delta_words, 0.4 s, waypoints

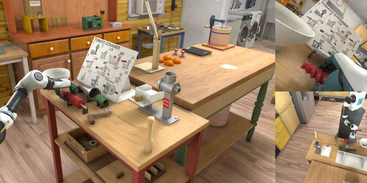R -337 585 1135, 28 93 25, 63 -37 68, 31, tips 16 23 124, 22 68 126, 4 70 125, -13 72 122, -28 71 109. Base. Camera 620, 2 43 90, 100 -4 0

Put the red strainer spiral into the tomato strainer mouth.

R up 16 near 1 tipaway 0 close 15t504542481i499475491m500487496r500493498l501496500 B500500500
